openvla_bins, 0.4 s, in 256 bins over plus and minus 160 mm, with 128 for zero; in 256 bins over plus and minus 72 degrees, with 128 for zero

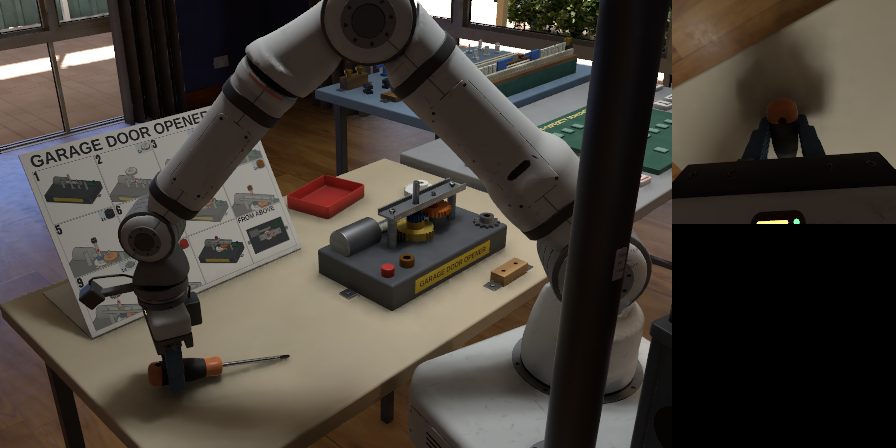R -223 205 1004, 2 90 44, -39 -40 83, 32. Base. Camera 645, -3 -90 -44

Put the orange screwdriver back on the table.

128 135 131 128 128 128 67 128 128 128
